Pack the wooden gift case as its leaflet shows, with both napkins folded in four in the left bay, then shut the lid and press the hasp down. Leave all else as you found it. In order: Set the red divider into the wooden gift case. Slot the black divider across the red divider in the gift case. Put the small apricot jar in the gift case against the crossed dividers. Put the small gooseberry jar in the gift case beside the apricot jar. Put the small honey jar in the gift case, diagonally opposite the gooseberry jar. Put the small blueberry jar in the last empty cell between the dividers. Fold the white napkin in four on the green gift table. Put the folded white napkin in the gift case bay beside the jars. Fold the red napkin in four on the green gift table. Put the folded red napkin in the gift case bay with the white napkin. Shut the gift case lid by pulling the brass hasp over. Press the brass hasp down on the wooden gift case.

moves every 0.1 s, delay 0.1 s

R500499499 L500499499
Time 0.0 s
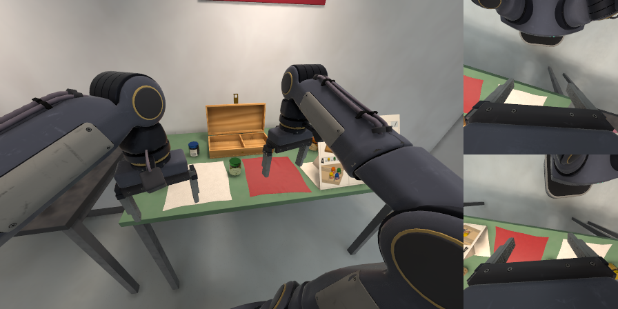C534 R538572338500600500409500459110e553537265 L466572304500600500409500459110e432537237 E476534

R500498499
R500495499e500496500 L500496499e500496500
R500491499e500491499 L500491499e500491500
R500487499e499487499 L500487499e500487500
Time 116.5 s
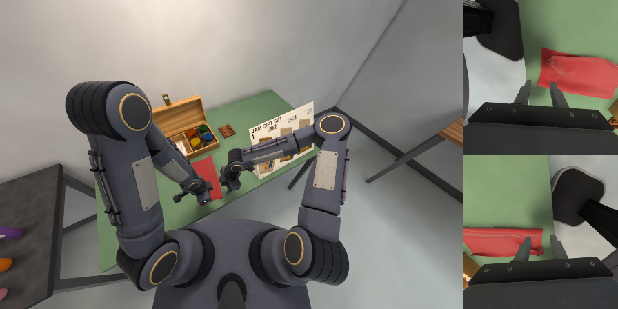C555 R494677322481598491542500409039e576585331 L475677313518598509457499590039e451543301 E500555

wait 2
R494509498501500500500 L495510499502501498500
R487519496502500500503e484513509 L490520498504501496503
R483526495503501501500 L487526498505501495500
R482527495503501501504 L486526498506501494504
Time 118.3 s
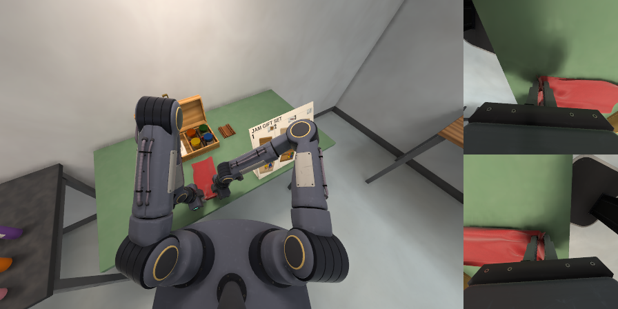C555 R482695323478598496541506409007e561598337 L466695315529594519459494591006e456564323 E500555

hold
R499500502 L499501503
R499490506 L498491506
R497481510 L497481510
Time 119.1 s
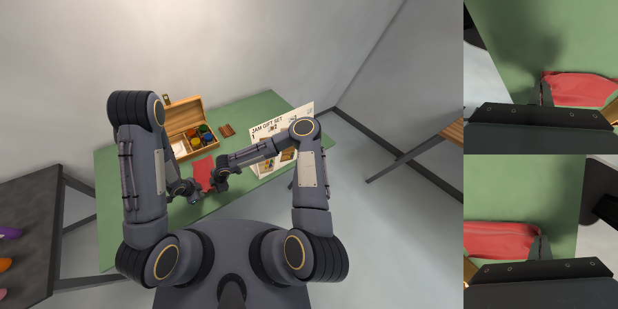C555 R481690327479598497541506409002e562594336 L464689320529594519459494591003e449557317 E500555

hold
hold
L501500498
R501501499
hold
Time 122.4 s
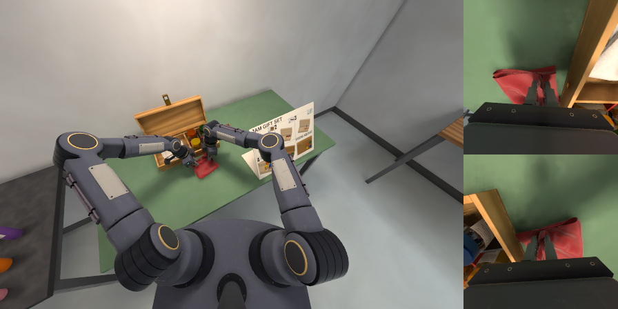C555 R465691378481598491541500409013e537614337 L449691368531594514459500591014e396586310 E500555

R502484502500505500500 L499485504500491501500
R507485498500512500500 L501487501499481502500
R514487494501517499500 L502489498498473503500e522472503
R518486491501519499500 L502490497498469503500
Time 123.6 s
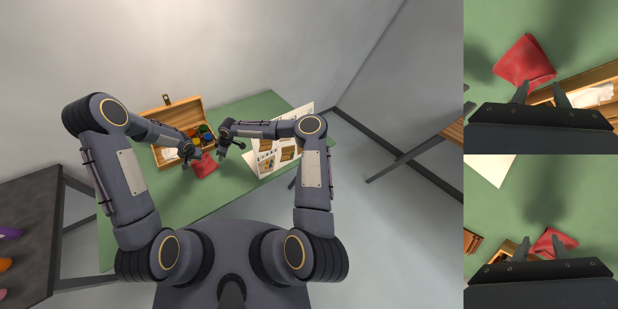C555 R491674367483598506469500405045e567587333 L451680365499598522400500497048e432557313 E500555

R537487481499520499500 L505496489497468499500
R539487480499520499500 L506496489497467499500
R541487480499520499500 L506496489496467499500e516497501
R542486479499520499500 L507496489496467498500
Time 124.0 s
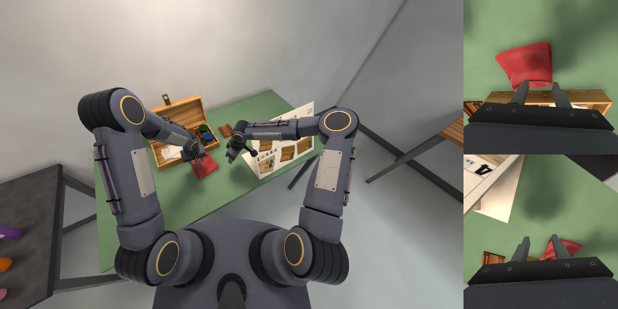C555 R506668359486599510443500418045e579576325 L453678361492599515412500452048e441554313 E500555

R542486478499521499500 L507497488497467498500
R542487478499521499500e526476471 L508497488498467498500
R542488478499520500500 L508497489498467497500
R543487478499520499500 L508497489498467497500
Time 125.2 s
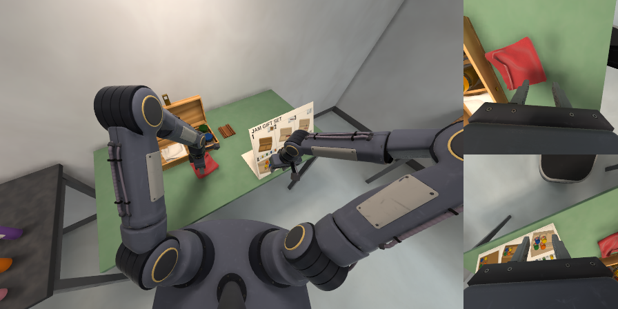C555 R555654335498599513401500487045e597547282 L462675349498600500528500404048e451549310 E500555

R501499499
hold
hold
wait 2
R499499499 L499499499
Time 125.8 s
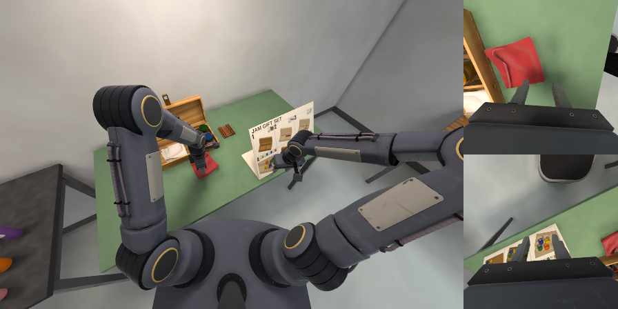C555 R556653335498599513401500488045e597547282 L462675349498600499530500405048e452549310 E500555

hold
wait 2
R508496495500504500500 L501499497501493499500
R515493491500508500500 L502498496501486498500
R514493491500508500500 L502497496501487499500
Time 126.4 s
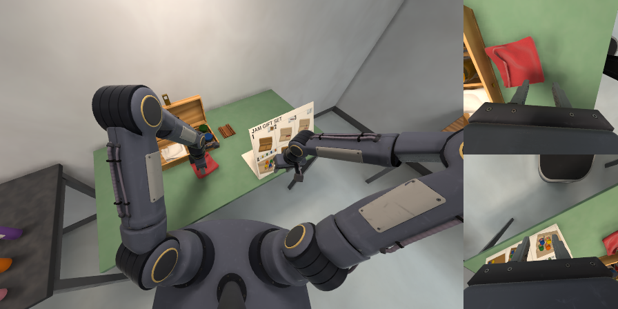C555 R559652334499599513400500493045e597545278 L463674348499600500539500408048e452549309 E500555

R508496494499506499500 L501498498500492499500
R503499497 L501499499500496499500
R501499499500501500500
hold
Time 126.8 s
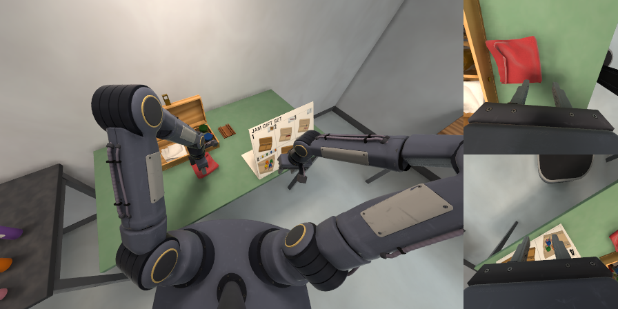C555 R561651332500599512400500499045e596544276 L463674348500600500546500411048e452548308 E500555

hold
hold
L502510503501496501500
L505521508502492501500
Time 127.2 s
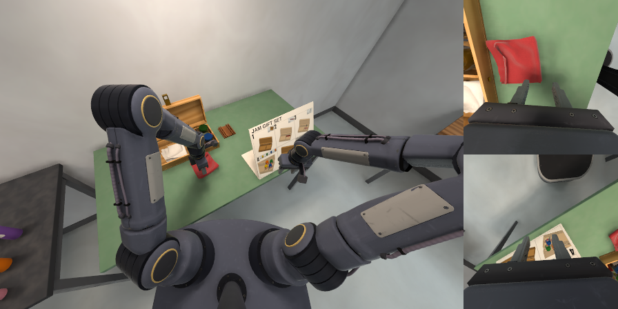C555 R561651333500599512400500499045e596543276 L464675349500600500548500412048e454549310 E500555

L507528510502490502500
L507529511502489502500
L507528510503489501500
L505525508502491501500
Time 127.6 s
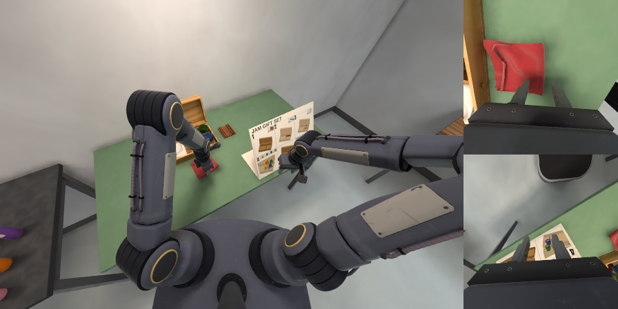C555 R561651333500599512400500499045e596543276 L467687353497600503560504420048e462558317 E500555

L502520504
L501518502501498500500
L500514500
L500511499501500500488
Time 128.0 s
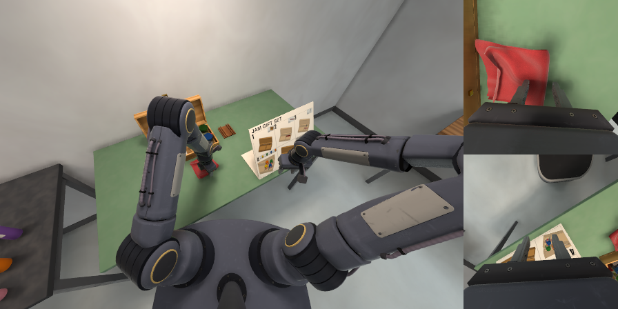C555 R561651332500599512400500499045e596543275 L467695355497600504564505423048e465565321 E500555

L498506501
L496504503500500500477
L494504505
L491503508501500501474
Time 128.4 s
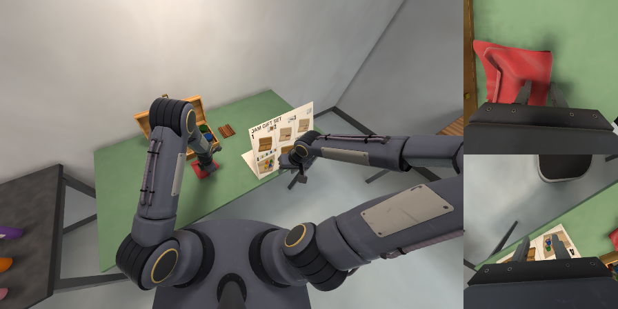C555 R561651333500599512400500499045e596544276 L466696357497600504564505423025e464566323 E500555

L494503504
L495504503500500500493
L494504504500500500493
L493504504499500500495
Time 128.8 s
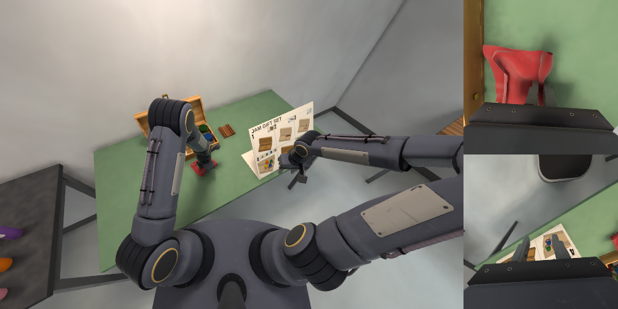C555 R561651333500599512400500499045e596544276 L465696359497600504564506423010e463566323 E500555

L495504502499500500495
L496502501500500500495
L495494502499500499500
L494484504497500498500
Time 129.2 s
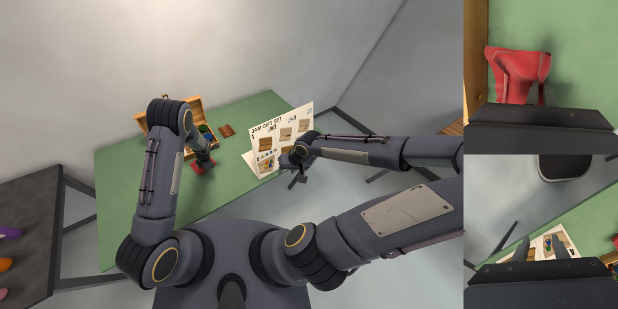C555 R561651333500599512400500499045e596544276 L463695360497600503564505423007e461566323 E500555

L493474506497500497500e479487494
L492468507498500498500e480483490
L491464509499500499500
L490459512
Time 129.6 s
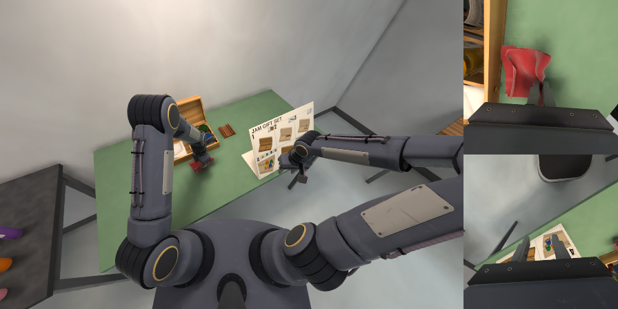C555 R561651332500599512400500499045e596543275 L460683363500600500564500423007e454559319 E500555

L490458511
L490457510
L492462508
L494467506
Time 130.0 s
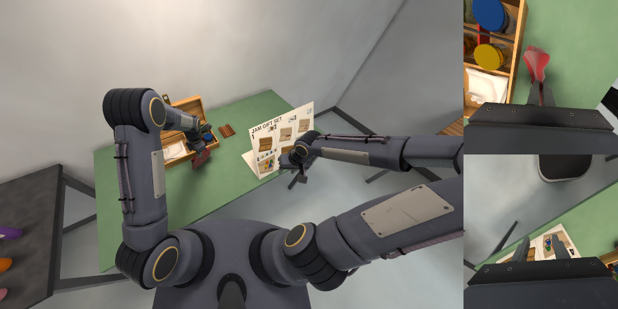C555 R561651332500599512400500499045e596543276 L457666367500600500564500423007e450552312 E500555

L497477503
L498485502
hold
L499498500
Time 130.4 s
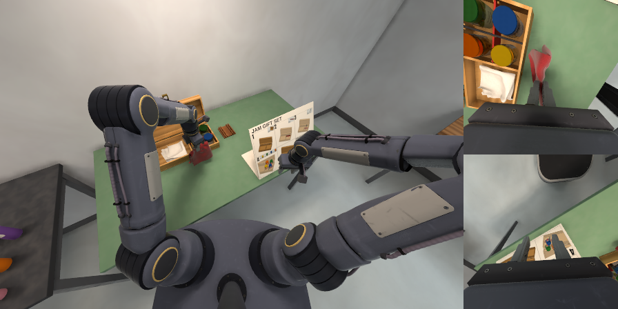C555 R561651333500599512400500499045e596543276 L456659369500600500564500423007e450549309 E500555

hold
hold
hold
hold
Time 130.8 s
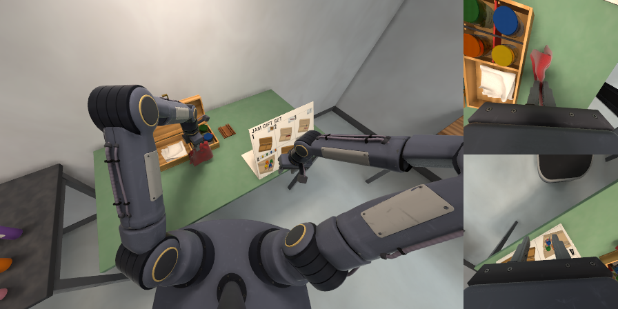C555 R561651332500599512400500499045e596543276 L456659369500600500564500423007e450549309 E500555

hold
hold
hold
hold
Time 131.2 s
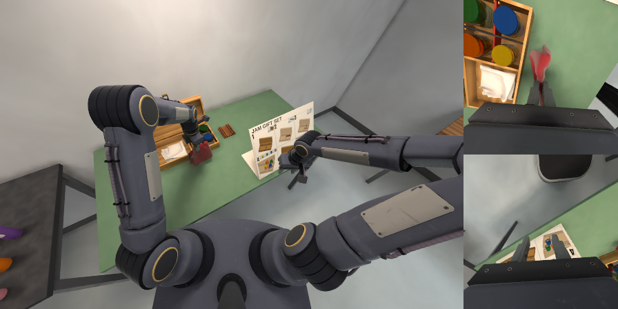C555 R561651332500599512400500499045e596543275 L456659369500600500564500423007e450549309 E500555

hold
hold
hold
hold
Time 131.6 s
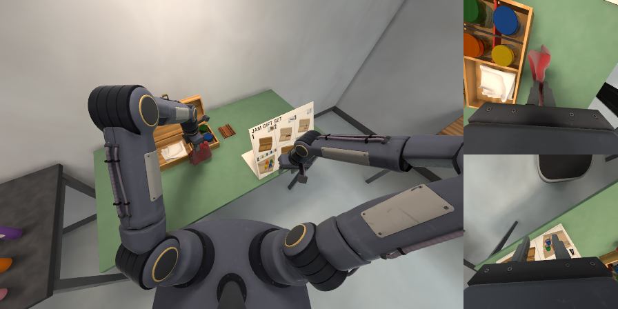C555 R561651332500599512400500499045e596543275 L456659369500600500564500423007e450549309 E500555

hold
hold
hold
hold
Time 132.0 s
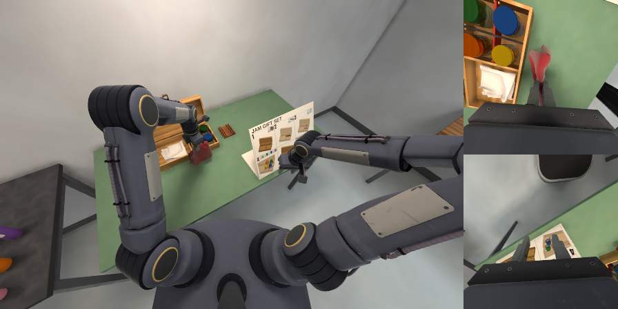C555 R561651332500599512400500499045e596543276 L456659369500600500564500423007e450549309 E500555

hold
hold
hold
hold
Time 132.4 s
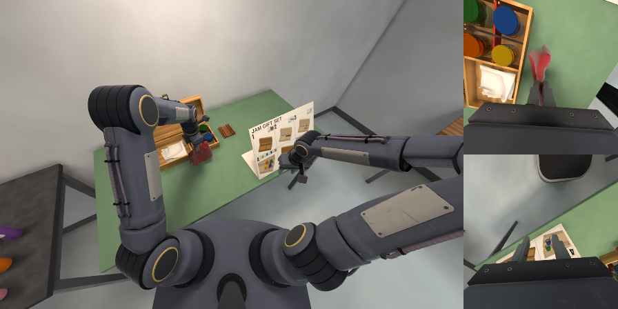C555 R561651332500599512400500499045e596543276 L456659369500600500564500423007e450549309 E500555

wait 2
L492489505500510500500
L485478511501521501500
L480472516502527501500
L477473518502530501500
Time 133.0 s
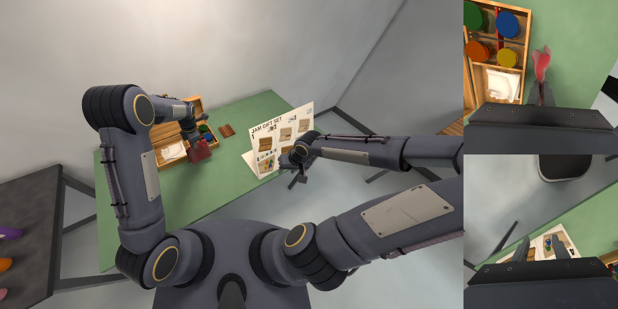C555 R561651332500599512400500499045e596543275 L452654372499600501548501412007e445548308 E500555

L475474521503532501500
L474477521503532500500
L475481521503532500500
L475484521503532500500
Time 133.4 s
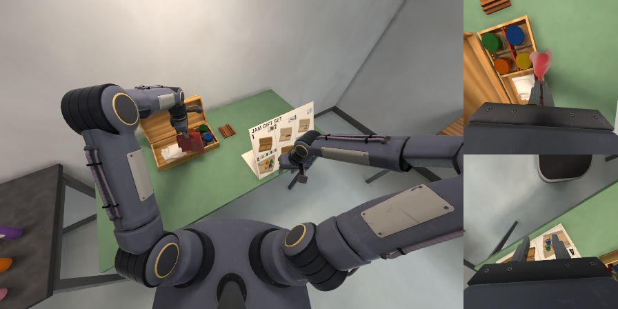C555 R561651332500599512400500499045e596543276 L442644381500600505505505400003e437550308 E500555

L477490520502532500500
L478494519502532499500
L479500518503533499500
L481504516503532499500
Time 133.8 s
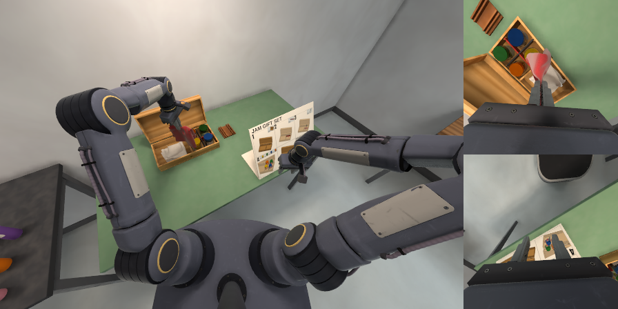C555 R561651332500599512400500499045e596543275 L432640389504600507460508409003e429555311 E500555

L484510513502531499500
L487514511502530498500
L490517508502526498500
L493517505502522499500
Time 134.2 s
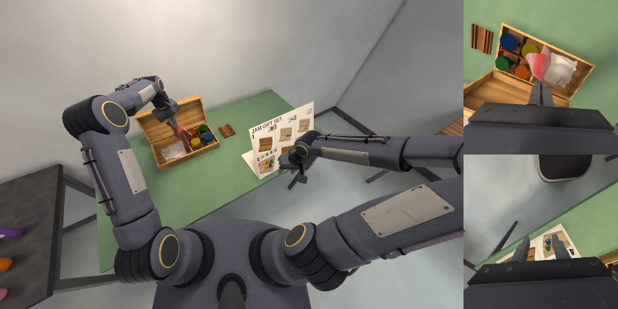C555 R561651332500599512400500499045e596543275 L426645395510599508425512435003e423564316 E500555

L496512502501515499500
L498508501501509500500
L500504500500505500500
hold
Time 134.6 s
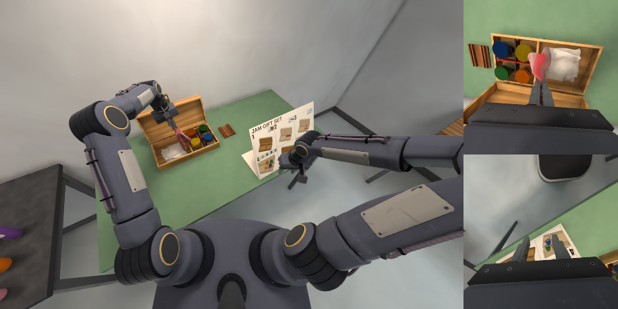C555 R561651332500599512400500499045e596543275 L424650397512599507414514451003e422567318 E500555

hold
hold
hold
hold
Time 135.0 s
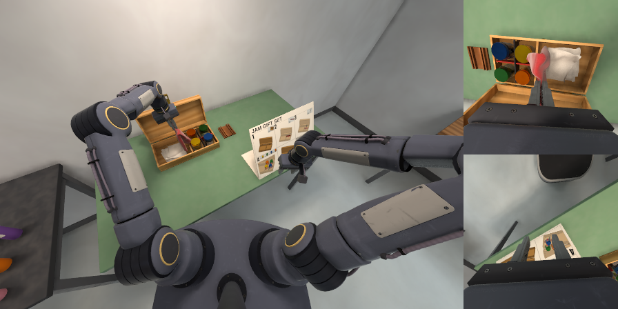C555 R561651332500599512400500499045e596543275 L424650397512599506413513452003e421567318 E500555

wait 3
L500511499503500496500
L499522499505500492500e481510498
L495529496505500491500
L491529494504500492500
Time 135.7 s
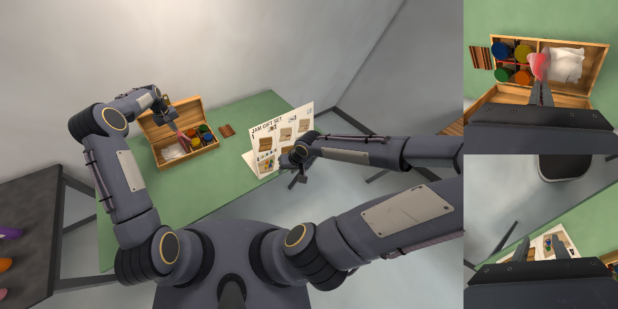C555 R561651332500599512400500499045e596543275 L424656397519598511415522453003e415570317 E500555

L488527492503500494500
L484526490503500495500
L482524489502500498500
L481524488500500500500
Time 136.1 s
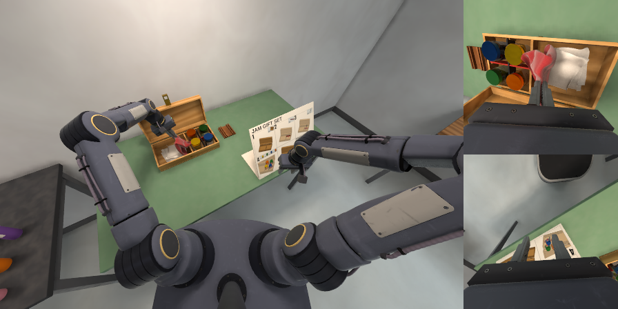C555 R561651332500599512400500499045e596543275 L418668393526595515417530454003e408575315 E500555

L481524488499500501500
L481524488499500502500
L480525488498500505500
L481524489496500507500
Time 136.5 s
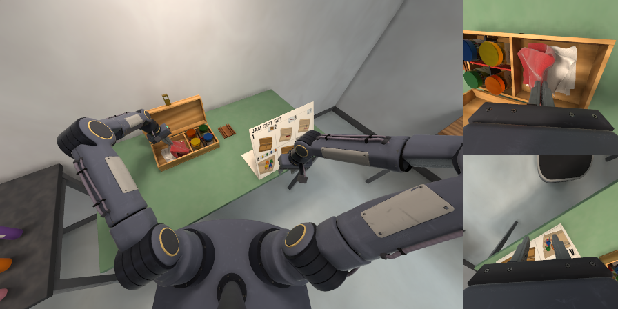C555 R561651332500599512400500499045e596543275 L411678389524596513416528453003e405579316 E500555

L483522490495500509500
L486519491495500510512
L490513494496500510500
L494507496496500507513
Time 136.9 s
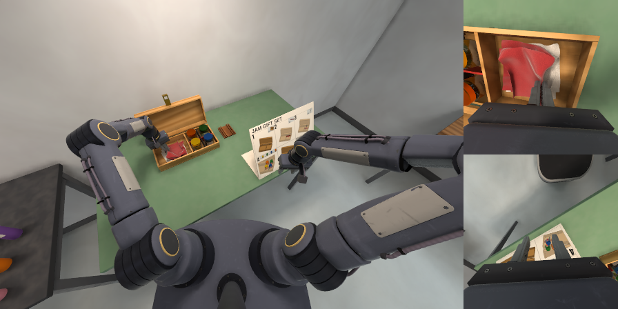C555 R561651332500599512400500499045e596543275 L404687385512599507413514452003e408582319 E500555

L497501498497500506500
L498499498497500506500
L499497497497500506500
L497497497497500505500
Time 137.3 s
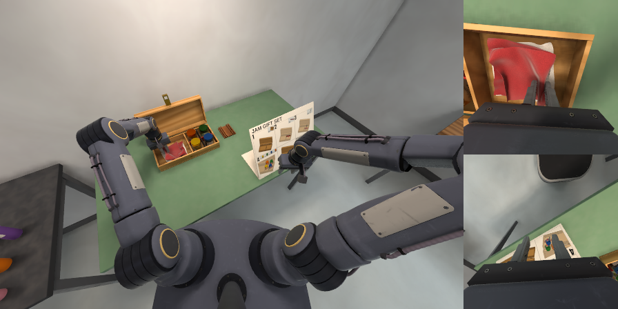C555 R561651332500599512400500499045e596543275 L402688384503600502413504451016e412582322 E500555

L492498495
L489498493
L488496492
L491493494
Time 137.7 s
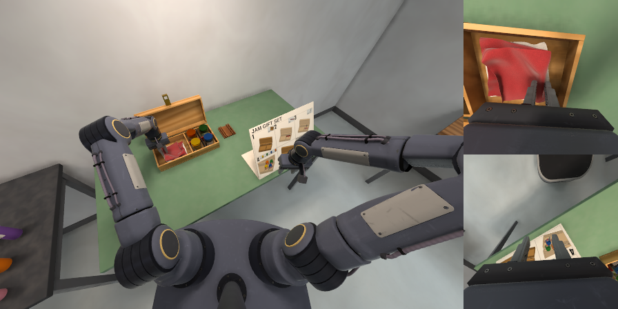C555 R561651332500599512400500499045e596543275 L399687382500600500413500451016e412581321 E500555

L494486496
L498478498
L501476499
L502479500
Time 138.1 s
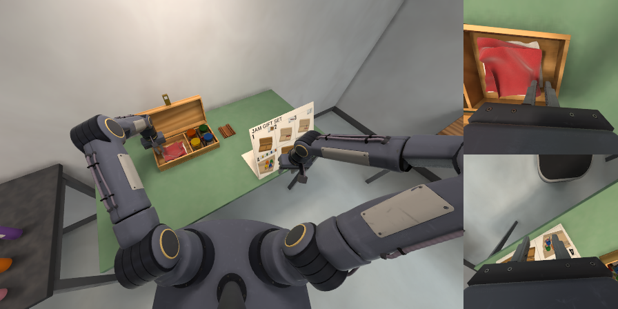C555 R561651332500599512400500499045e596543275 L397681381500600500413500451016e411576318 E500555

L502489500
L501495500
hold
hold
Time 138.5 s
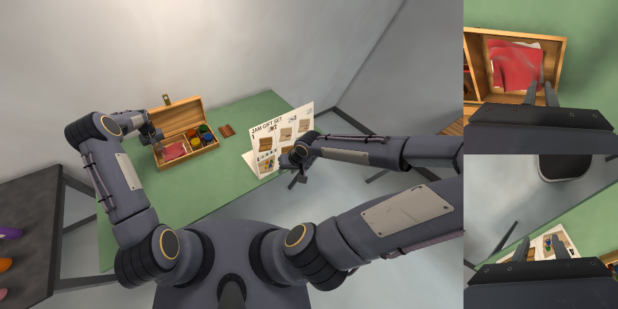C555 R561651332500599512400500499045e596543275 L397677382500600500413500451016e412575318 E500555

L502481507506500503530
L505463515512500507500
L508450525516500509500
L511449532517500510500
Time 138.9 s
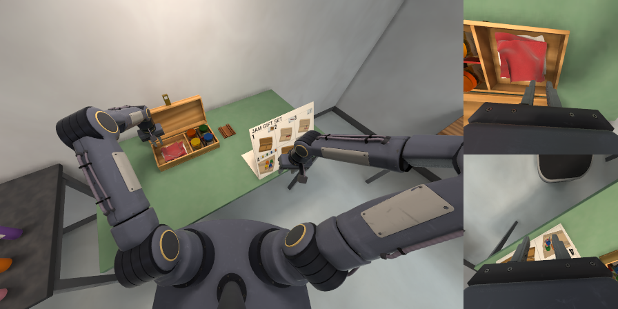C555 R561651332500599512400500499045e596543276 L399665388492599514413500451036e416565314 E500555

L513450537517500509500
L515451540517500509500
L515453542517500509500
L516455542516500509500e521494503
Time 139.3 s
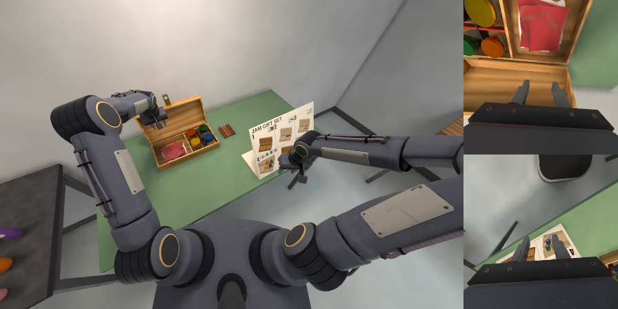C555 R561651332500599512400500499045e596543276 L404645404479591537413500451046e425558312 E500555

L516455541516500509500
L515456540516500508500
L514460535514500507500
L511467528511500506500
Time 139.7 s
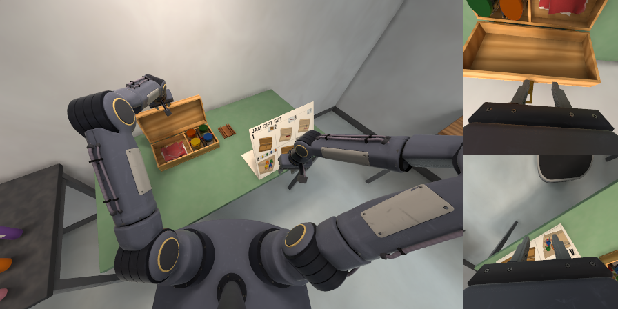C555 R561651332500599512400500499045e596543275 L411627421469578555413500451046e434557314 E500555

L507474520509500505500
L504483512506500503500
L502491505503500502500
hold
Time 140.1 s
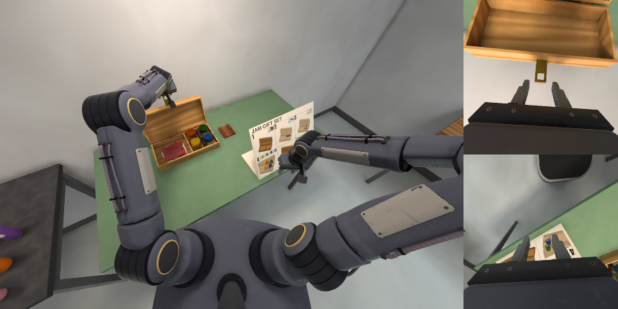C555 R561651332500599512400500499045e596543275 L413619427465571561413500451046e438557316 E500555

hold
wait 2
L496506504
L493513509
L492516512
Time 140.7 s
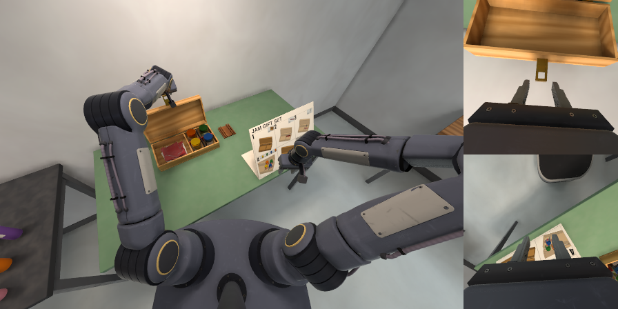C555 R561651332500599512400500499045e596543276 L412621429465571561413500451046e437560318 E500555

L493513511
L494510508
L495508506
L498504503
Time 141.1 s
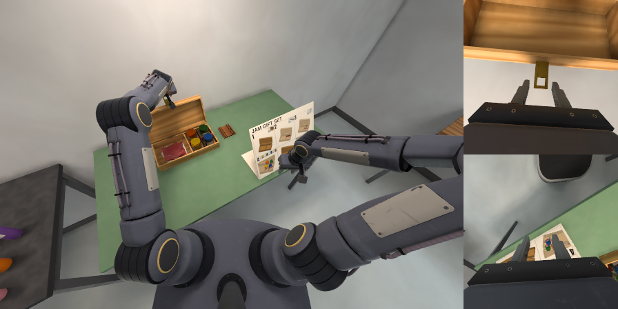C555 R561651332500599512400500499045e596543275 L409627433465571561413500451046e436566322 E500555

hold
hold
L500499499501500500497
L500499499501500500496
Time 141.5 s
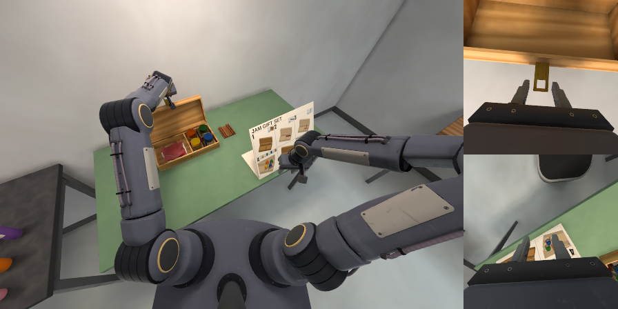C555 R561651332500599512400500499045e596543275 L409627434465571562413500451046e436566322 E500555

L500499499500500500500
hold
hold
L500499498500500500497
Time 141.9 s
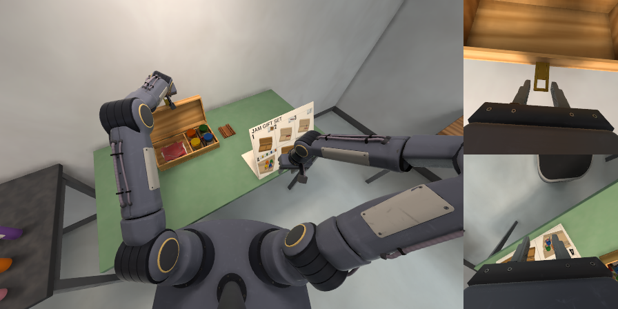C555 R561651332500599512400500499045e596543275 L409627434465571561413500451042e436566322 E500555

hold
L500499499500500500497
hold
L500499499500500500497
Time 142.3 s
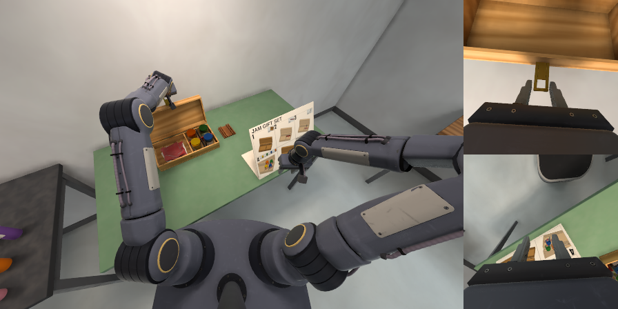C555 R561651332500599512400500499045e596543275 L409627434465571561413500451036e436566322 E500555

hold
L500499498501500500497
hold
L500499499500500500497
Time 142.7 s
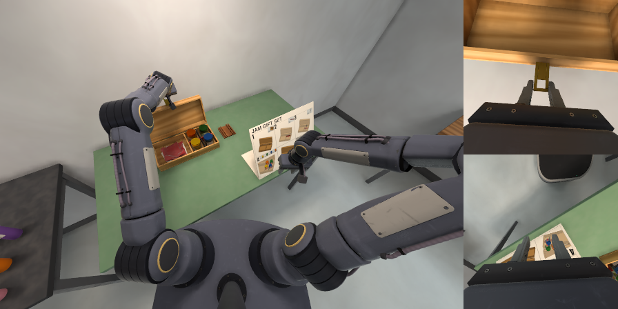C555 R561651332500599512400500499045e596543275 L409627434465570562413500451030e437566322 E500555

hold
L500499499500500500497
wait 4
L503497493499500499500
L507496486498500499500
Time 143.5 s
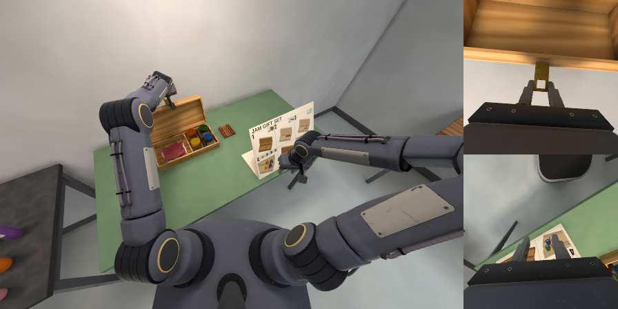C555 R561651332500599512400500499045e596543275 L409627433466571561413500451028e437565321 E500555

L513494475497500498508
L517494468496500498500
L521497460494500497500
L524500455493500496500
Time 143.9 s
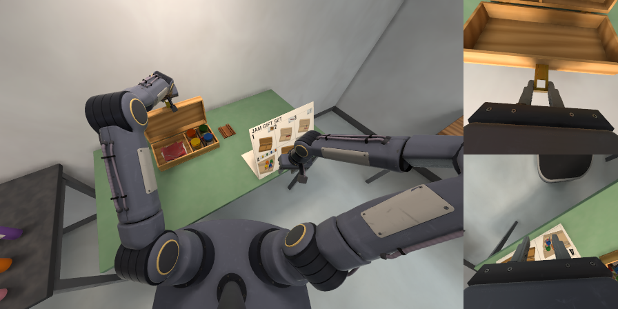C555 R561651332500599512400500499045e596543275 L416625422468575558413500451028e439555314 E500555

L526505452492500496500
L527509450492500496500
L526515451492500496500
L525519453492500496500
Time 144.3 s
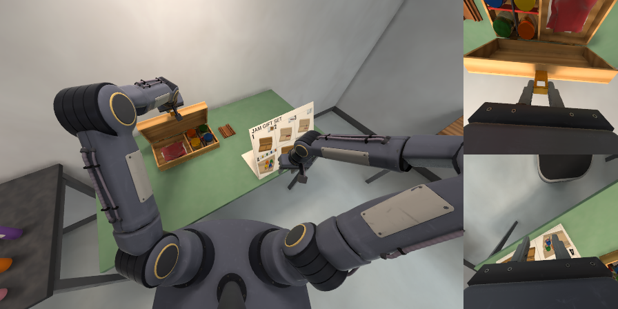C555 R561651332500599512400500499045e596543276 L427629402472582550413500451028e441545303 E500555

L524525454492500496500
L523529456492500496500
L522534459492500496500
L520537463492500496500
